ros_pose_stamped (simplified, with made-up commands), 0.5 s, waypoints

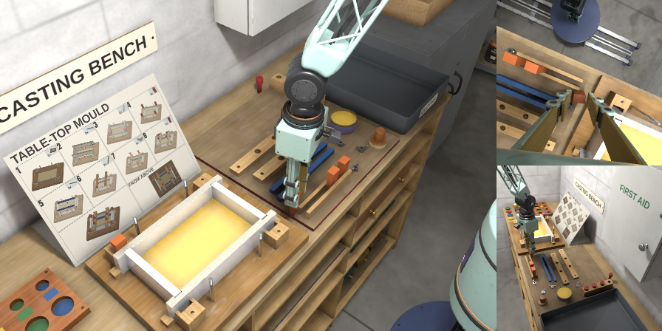R 536 272 95, 0 0 -100, -26 97 0, 43. Camera 85 977 996, 47 -54 -70, -76 -65 0
pose: {position: {x: 0.5364, y: 0.2720, z: 0.0952}, orientation: {x: -0.132, y: 0.991, z: 0.000, w: 0.002}}
gripper: {position: 0.0427}

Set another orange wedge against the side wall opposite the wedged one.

pose: {position: {x: 0.5363, y: 0.2721, z: 0.0953}, orientation: {x: -0.132, y: 0.991, z: 0.000, w: 0.002}}
gripper: {position: 0.0228}
